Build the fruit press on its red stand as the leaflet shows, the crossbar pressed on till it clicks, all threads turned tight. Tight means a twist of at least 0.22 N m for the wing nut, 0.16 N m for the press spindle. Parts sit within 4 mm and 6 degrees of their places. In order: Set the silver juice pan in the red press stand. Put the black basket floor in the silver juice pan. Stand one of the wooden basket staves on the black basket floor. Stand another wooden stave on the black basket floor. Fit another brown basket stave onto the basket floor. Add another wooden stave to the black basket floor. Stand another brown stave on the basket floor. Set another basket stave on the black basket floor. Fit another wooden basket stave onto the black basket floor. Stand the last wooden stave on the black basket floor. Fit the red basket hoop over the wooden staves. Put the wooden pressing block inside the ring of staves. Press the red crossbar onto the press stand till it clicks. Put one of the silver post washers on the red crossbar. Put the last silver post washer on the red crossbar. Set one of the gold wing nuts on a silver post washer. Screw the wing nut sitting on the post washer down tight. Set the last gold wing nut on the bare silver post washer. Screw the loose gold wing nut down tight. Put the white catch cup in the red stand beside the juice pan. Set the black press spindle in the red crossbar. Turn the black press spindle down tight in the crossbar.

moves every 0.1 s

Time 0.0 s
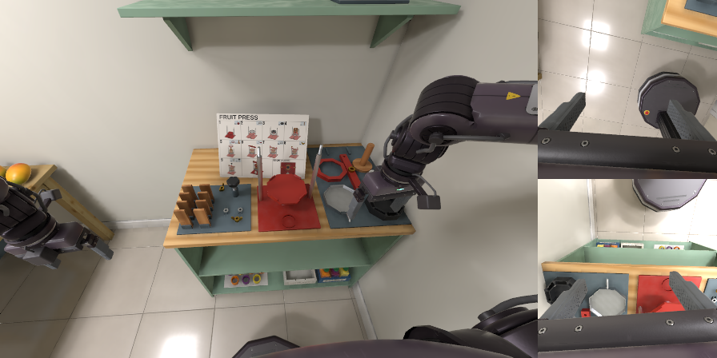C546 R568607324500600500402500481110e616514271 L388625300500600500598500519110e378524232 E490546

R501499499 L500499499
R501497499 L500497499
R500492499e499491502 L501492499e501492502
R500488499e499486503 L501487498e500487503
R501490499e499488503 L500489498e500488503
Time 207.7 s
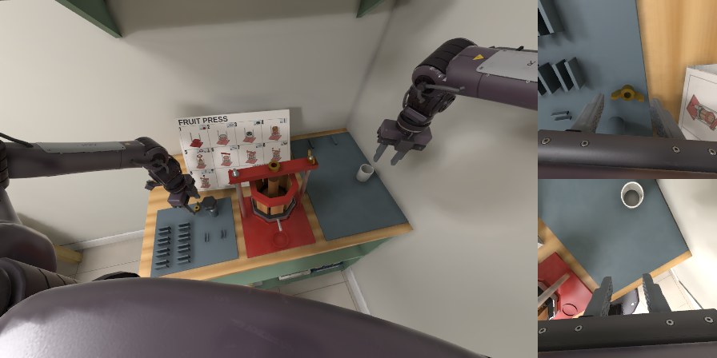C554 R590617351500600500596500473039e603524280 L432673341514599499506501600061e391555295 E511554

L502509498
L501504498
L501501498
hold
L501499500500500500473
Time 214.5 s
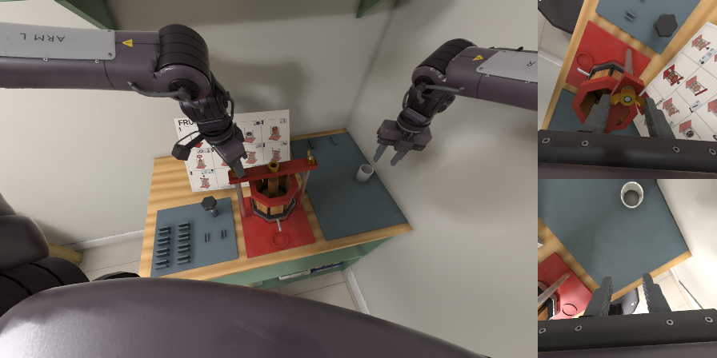C554 R590617351500600500596500473039e603524280 L480606334512599507444500583045e405520301 E511554

L500500497500550500500
L500500497500547500510
L499500498500529500509
L499500499500511500500
hold
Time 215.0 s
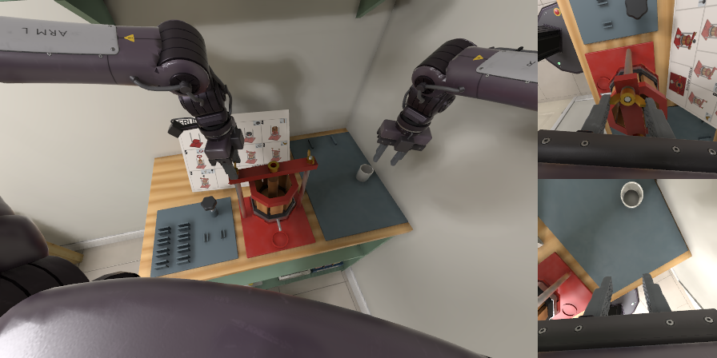C554 R590617351500600500596500473039e603524280 L480606334514599499505500600045e406518300 E511554

hold
L500500499
hold
hold
hold
hold
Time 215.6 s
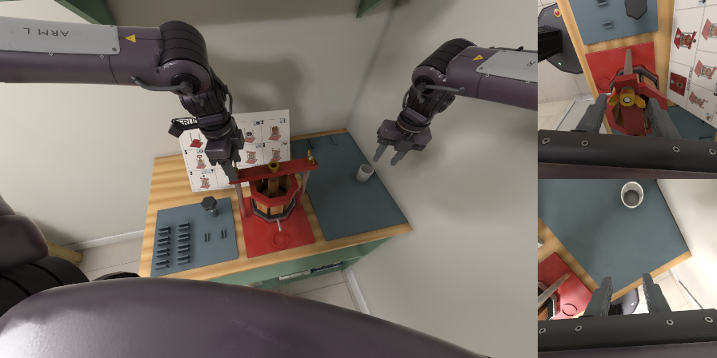C554 R590617351500600500596500473039e603524280 L480606334514599499505501600054e406518301 E511554

L509498491500492508500
L518497482500485514500
L519498476500483510500e534487512
L512498467499483504500
L497498469500483501500
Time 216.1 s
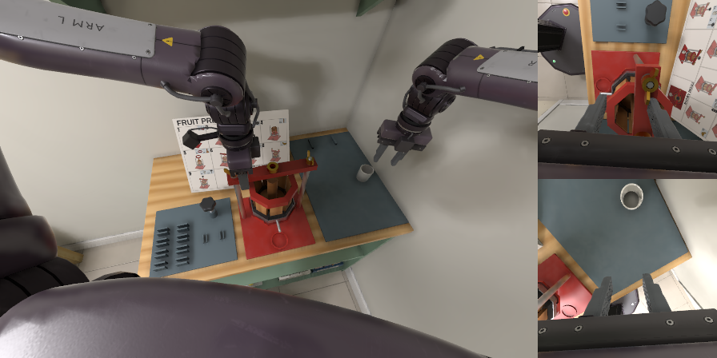C554 R589618350499600500596500473039e602523278 L486605324500600500481500598054e416513303 E511554

L487498477500483499500
L480500491499482499500
L479501503499482500500
L483501515499483501500
L490500522500483501500
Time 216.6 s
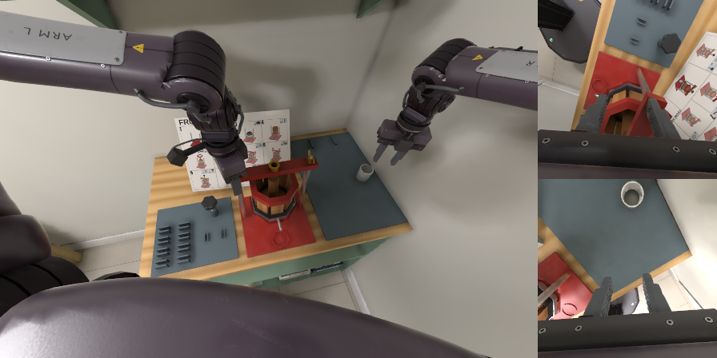C554 R590617351500600500596500473039e603524280 L479605323500600500450500587053e410516302 E511554

L500500525500483500500
L509500525500483500500
L519500519501483500500e525497513
L526499512501484500500e530491511
L527499500500484500500e528490508
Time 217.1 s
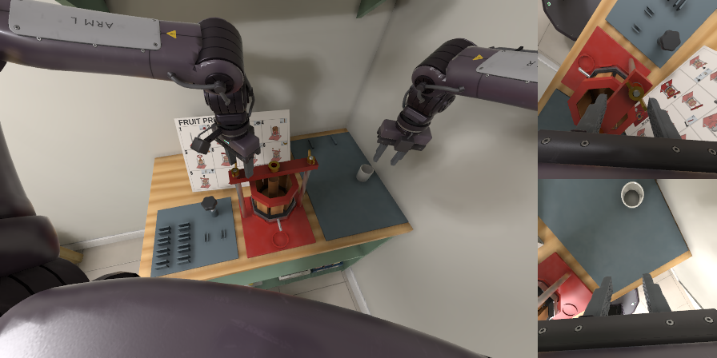C554 R590617351500600500596500473039e603524280 L485606334500600500425500566054e419515307 E511554

L525499490501483500500e521495506
L516499482501483500500e510500504
L505499477500483500500e501502501
L493500480500483499500
L484500486500483499500
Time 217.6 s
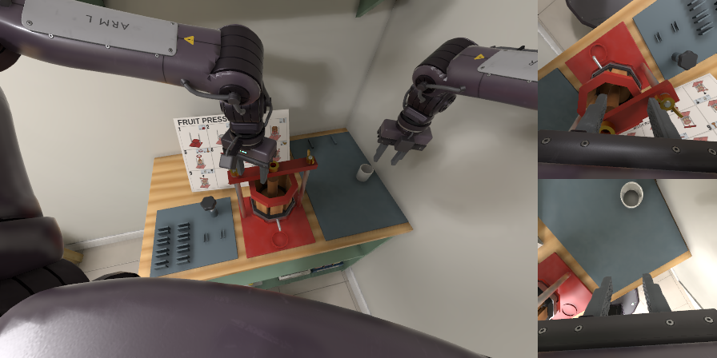C554 R590617351500600500596500473039e603523279 L491605327500600501408500538054e421514307 E511554

L477500496500483500500e484500493
L475500506500483500500e487495491
L480500517499483500500e493497495
L487500525499483501500
L498500528500483501500
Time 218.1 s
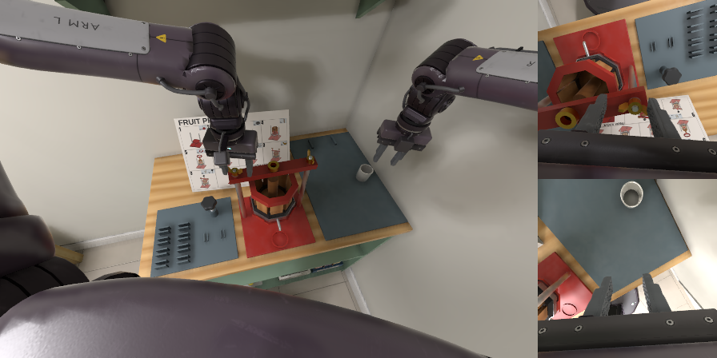C554 R590617351500600500596500473039e603524280 L481606333500600500400500506053e416514305 E511554

L509500527501483500500
L518499519501483500500
L523499509501484500500
L523499497500484500500
L519499488500483500500
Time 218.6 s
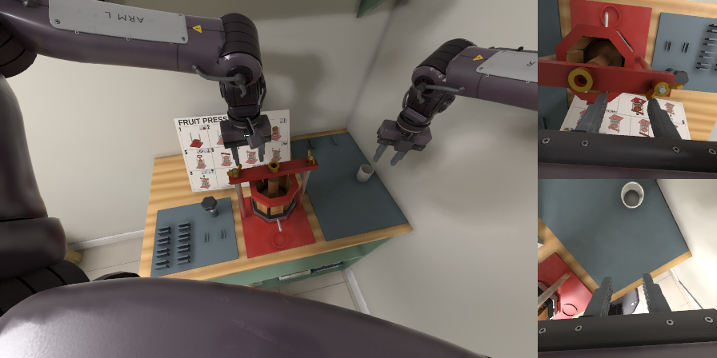C554 R590617351500600500596500473039e603524279 L490606341500600500403500474054e425516309 E511554

L509499481501483500500
L498499478501483499500e495496496
L486500481500483499500e488492491
L477500488499483500500e482497491
L472500498499483500500
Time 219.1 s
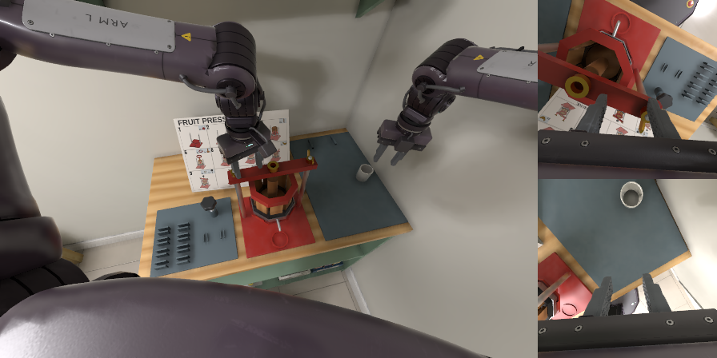C554 R590617351500600500596500473039e603524280 L487606333500600500417500444053e420514307 E511554

L471500509500483500500
L478500519500483500500
L486500525500483500500
L498500526500483501500
L509500523500483501500
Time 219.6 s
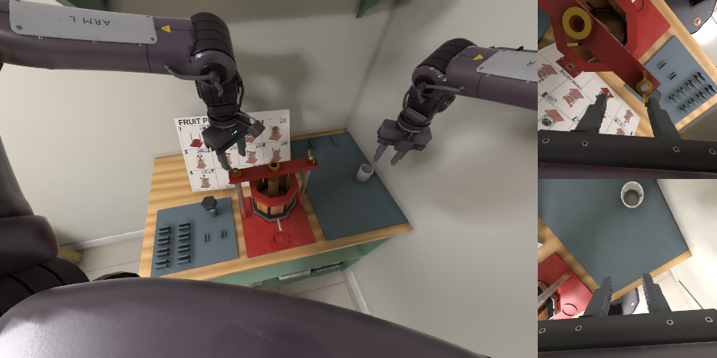C554 R590617351500600500596500473039e603524280 L479606343500600500440500420054e417517307 E511554

L517499514501484500500
L521499504501484500500e520499508
L518499493501483500500e516495504
L513499484500483500500e509493500
L503499477500483500500e499497498
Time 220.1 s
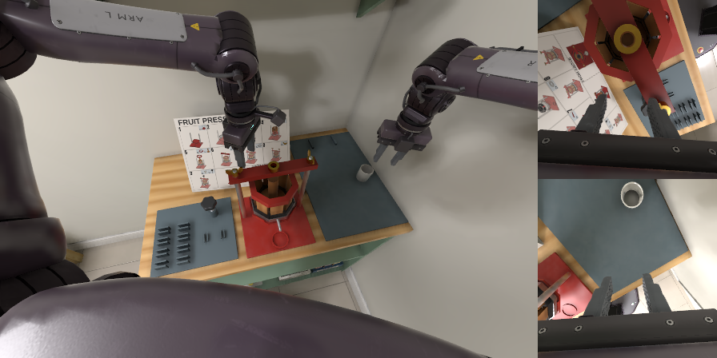C554 R590617351500600500596500473039e603524279 L487606344499600500465500406053e424515309 E511554

L492499475500483500500e487502496
L481499479500483499500e479505493
L475500485500484500500e477505492
L482502489499490500500
L492504491
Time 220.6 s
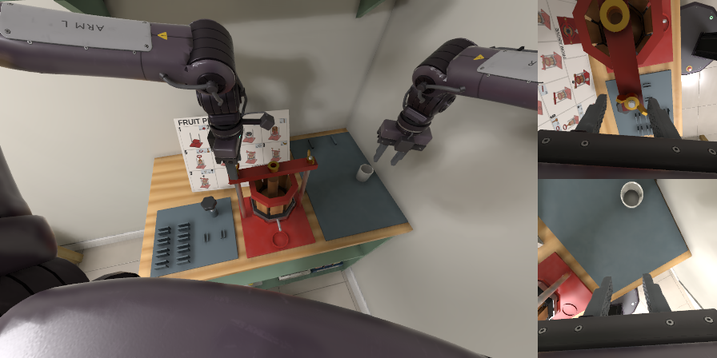C554 R590617351500600500596500473039e603524280 L480607335500600500496500400054e414517305 E511554

L498507495
L501508499500501500460
L501505500500500500460
L500501499500500500460
L499499498501500500460
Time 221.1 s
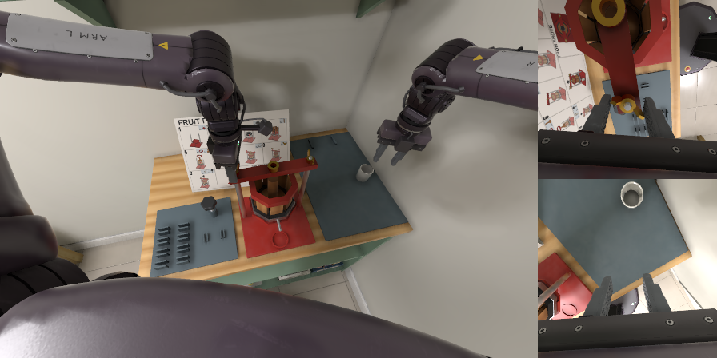C554 R590618351500600500596500473039e603524280 L479610334500600499496499400044e414519306 E511554

L500499499
hold
hold
hold
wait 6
L501500500500523500500
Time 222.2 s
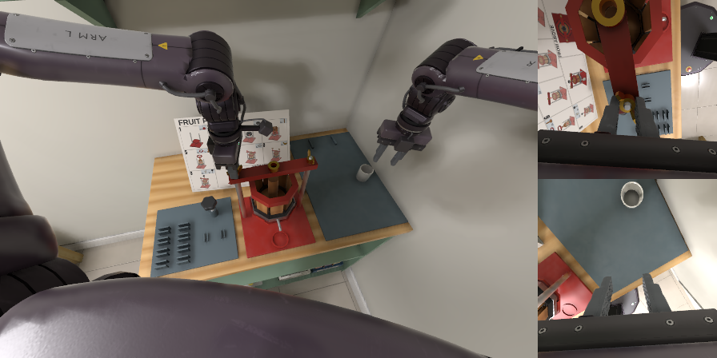C554 R590617351500600500596500473039e603524280 L479610334500600500496500400019e414519306 E511554

L501500500500546500500e507493500
L500500500500554500500
L500500500500554500500
L500500500500554500500e507491498
L500500500500554500500
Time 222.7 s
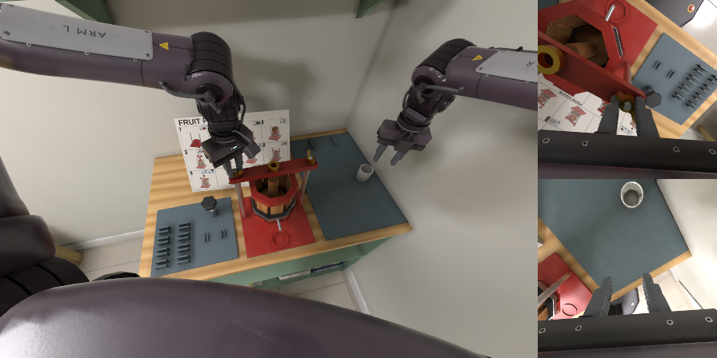C554 R590617351500600500596500473039e603524280 L479610334500600500416500445019e415514305 E511554

L500500500500554500500
L500500499500493500500e502501502
hold
hold
hold
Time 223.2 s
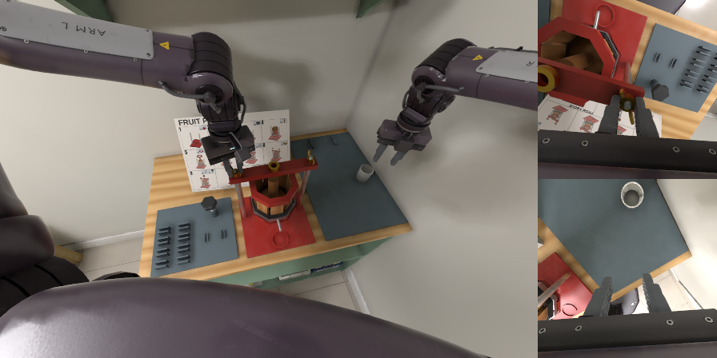C554 R590617351500600500596500473039e603524280 L479610334500600500409500457018e416514304 E511554

hold
L500499498500507500500
L500499498500515500500
L500499498500519500500
L500499499500519500500
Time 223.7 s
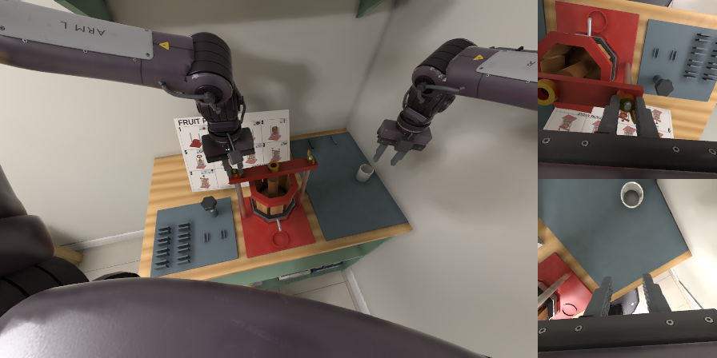C554 R590617351500600500596500473039e603524280 L479610334500600500403500476019e416513304 E511554

L500499499500512500500
hold
hold
L500500499501510500500
L500500499501516500500
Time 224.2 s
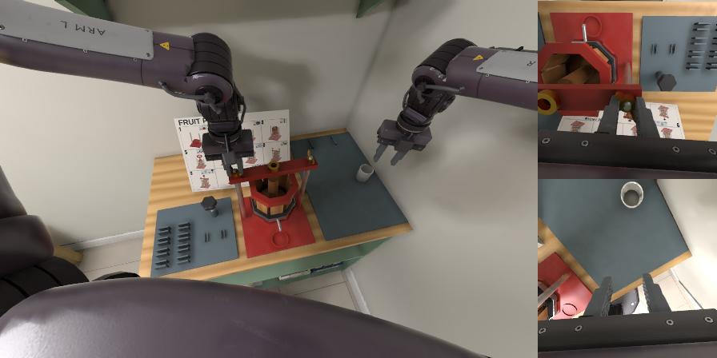C554 R590617351500600500596500473039e603524280 L479610334500600500401500489020e416513304 E511554

L500499499500513500500
hold
hold
L500499499500503500534
hold
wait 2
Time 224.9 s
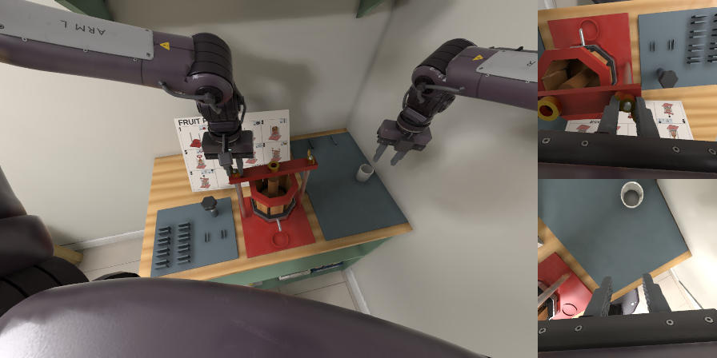C554 R590617351500600500596500473039e603524280 L479610334500600500400500495020e416512304 E511554

hold
hold
L499500499
hold
hold
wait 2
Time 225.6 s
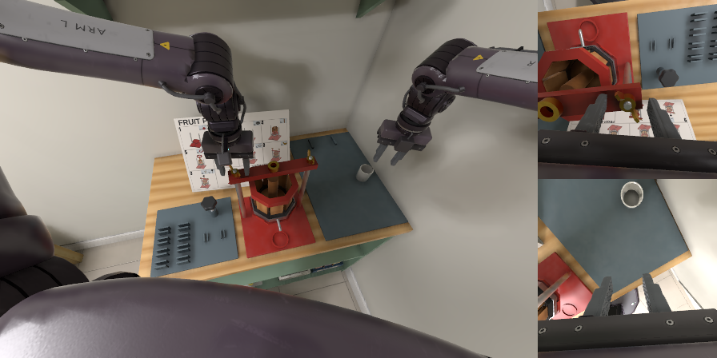C554 R590617351500600500596500473039e603524280 L479610334500600500400500498054e416512304 E511554

hold
L499499498
hold
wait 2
R500490498498512501538 L499483500500498500500
R500480498497525501500 L498469504500494500518e500487491
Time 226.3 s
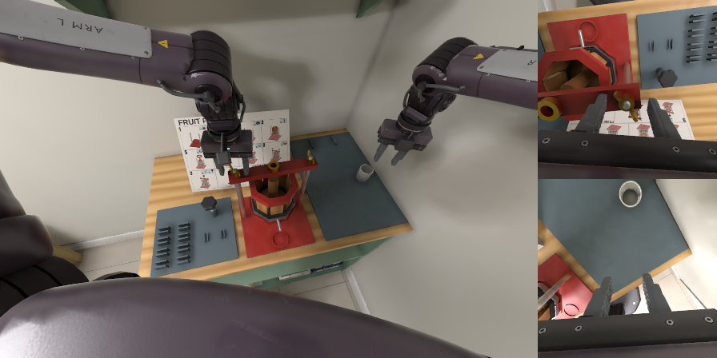C554 R590616351499600499594500466039e603524280 L479607334500600500400500496054e415511302 E511554

R499476500497529502500 L493473521500485500500e504491496
R500478501497530502500 L486489536500477500500e507501505
R502488506497530502500 L478515530500473500500e499513509
R504499511496530503500e486509514 L472538515500472500500e489523508
R504509511497529504500e487512514 L471548499500472500500e480531506
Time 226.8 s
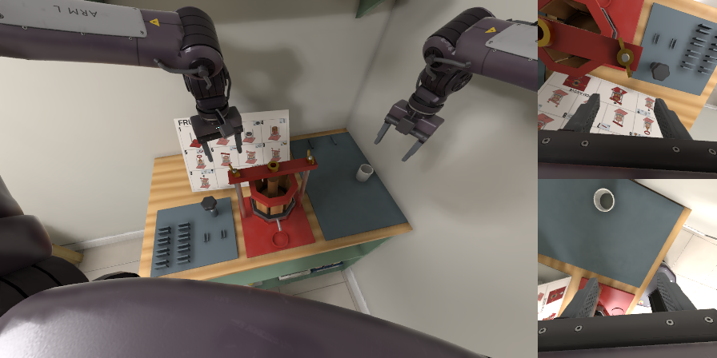C554 R591608354493600495560500420077e599524283 L470608347500600500410500456072e413514303 E511554

R503516508498529503500 L471549489501472500500e475537503
R503519505499530503500 L472548483501472500500
R504520505499530504500 L473548483500472500500e478537498
R504521506500530504500 L475548484500472500500e480540497
R503522508500530504500 L476548486500473501500e482539495
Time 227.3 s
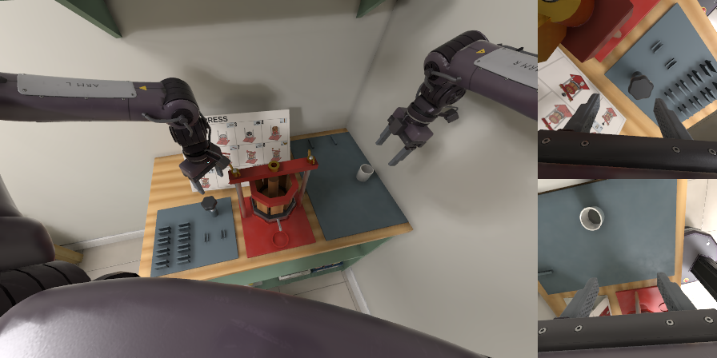C554 R593619359484599499507500400077e601534285 L455635340500600500446500416072e399535302 E511554

R503521508500529504500 L481543489501478500500e488534495
R503521507501529504500 L487535492501483500500e493524497
R504520507502530504500 L493519495500490500500e500514501
R505520507502530504500 Le503504503
R505521507502530504500
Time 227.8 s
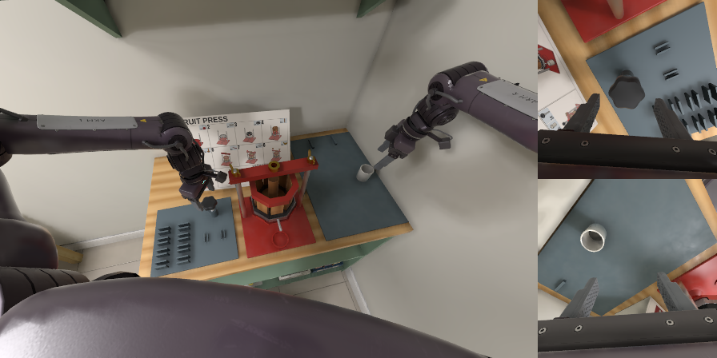C554 R595629364479597510457500410077e607545283 L449651336500600500470500404072e395545299 E511554

R505521508503530503500
R505521508503530503500
R504520508504530503500
R505520508504529502500
R505520508504529502500
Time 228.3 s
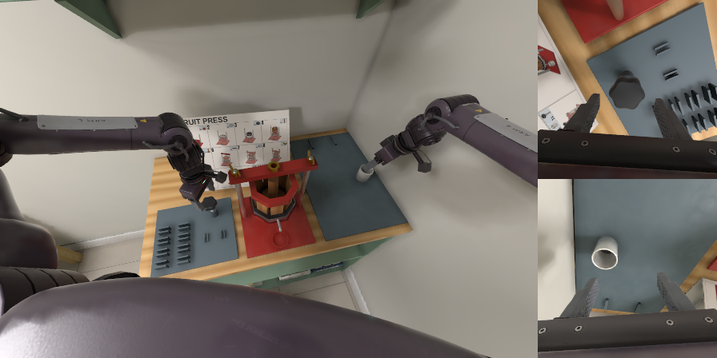C554 R598643369485595528412500452077e611556278 L449651336500600500470500405072e395546299 E511554

R506520508504530501500
R506520508504530501500
R506520508505530501500
R506520507505529500500
R506520507504527499500
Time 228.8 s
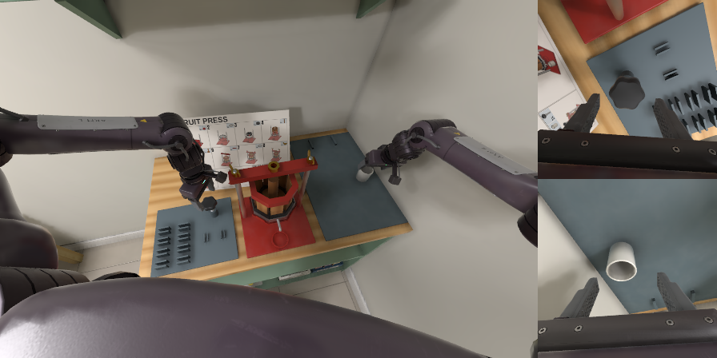C554 R601655375503592539400500507077e610566277 L449651336500600500470500405072e395546299 E511554

R506519506503524499500
R503511503502514500500
hold
hold
hold
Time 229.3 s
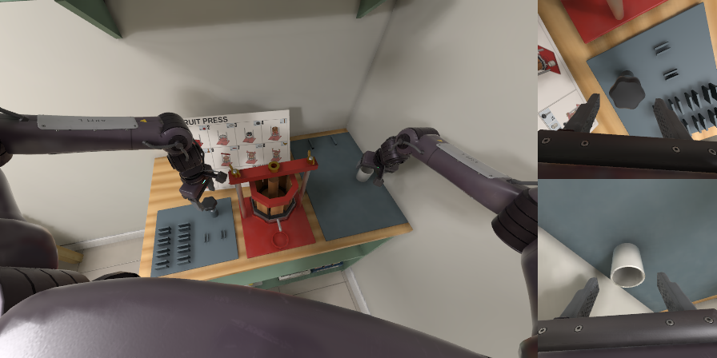C554 R603660377512591540405500530077e606570279 L449651336500600500470500405072e395546299 E511554

hold
hold
R500499498 L501500500
hold
hold
hold
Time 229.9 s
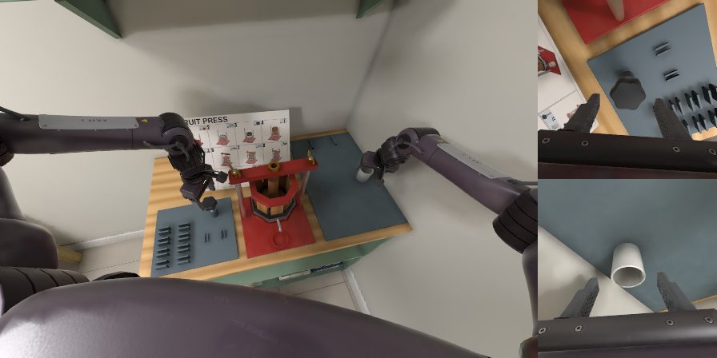C554 R603660377512591540404500530077e607570279 L449651337500600500470500405072e395546300 E511554

R501507502
R502515505
R502521507
R502521507501500499500
R502518506 L500499499
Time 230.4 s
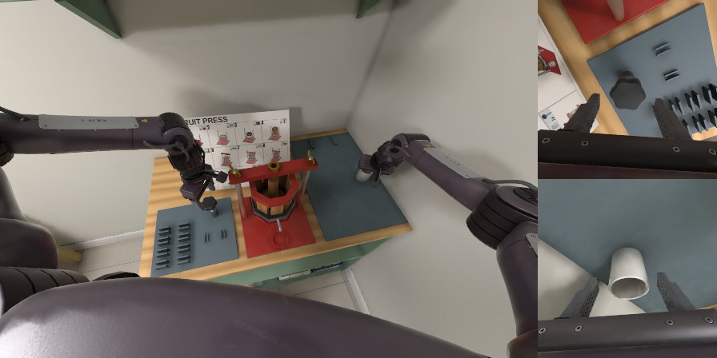C554 R604668380513591540404500530077e599575283 L449651337500600500470500405072e395546300 E511554

R501512504
R501506501
hold
hold
R500498497500500500465
hold
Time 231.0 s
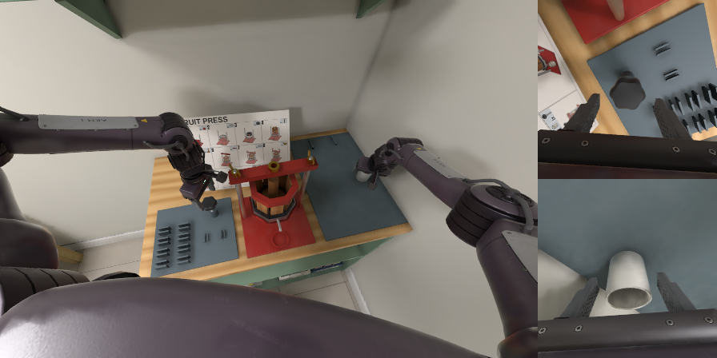C554 R605672382513591540404500529077e595577285 L449651337500600500470500405072e395546300 E511554

hold
hold
hold
hold
hold
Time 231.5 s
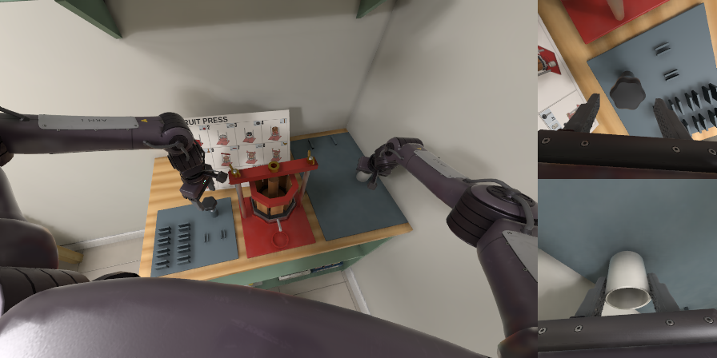C554 R605672382513591540404500529053e595577285 L449651337500600500470500405072e395546300 E511554

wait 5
R500499497
hold
hold
R498483495500499500500
R494469492500498500500e523482493
R486467482500496501500
R476474469500495501500
